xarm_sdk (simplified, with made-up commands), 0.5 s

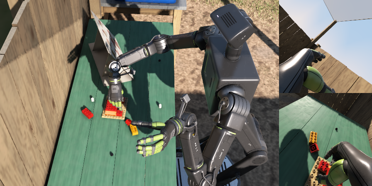R 501 -136 73, -20 -5 -98, 13 99 -8, 29, tips 15 16 125, 15 77 126, 6 43 74, -10 40 66, -21 39 59. L 433 445 623, 98 9 16, 14 -92 -35, 96, tips 15 12 123, 21 -106 124, 4 -106 125, -13 -107 122, -28 -104 102. Base. Camera 457 1074 1512, -3 -67 -74, -100 3 2
right.set_servo_cartesian([501.1, -135.5, 73.4, -175.6, -11.0, 171.7])
right.set_gripper_position(260)
right.move_thumb(15.0, 16.1, 124.7)
right.move_index(15.0, 77.3, 125.6)
right.move_middle(6.4, 43.5, 74.5)
right.move_ring(-9.8, 39.9, 65.9)
right.move_little(-21.3, 38.7, 59.3)
left.set_servo_cartesian([432.9, 444.6, 622.6, -65.3, -67.0, -107.9])
left.set_gripper_position(850)
left.move_thumb(15.0, 12.0, 123.1)
left.move_index(21.1, -105.6, 124.2)
left.move_middle(4.0, -106.2, 125.3)
left.move_ring(-12.6, -106.9, 121.5)
left.move_little(-28.2, -104.4, 102.2)
base.move(0.0, 0.0, 0.0)

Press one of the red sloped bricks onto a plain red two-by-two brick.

right.set_servo_cartesian([498.3, -132.1, 77.9, -176.0, -11.1, 168.9])
right.set_gripper_position(296)
right.move_thumb(15.0, 13.1, 124.7)
right.move_index(15.0, 80.3, 125.6)
right.move_middle(6.1, 43.5, 73.7)
right.move_ring(-9.9, 39.9, 65.3)
right.move_little(-20.7, 38.7, 58.9)
left.set_servo_cartesian([433.3, 444.9, 622.4, -65.3, -67.1, -107.9])
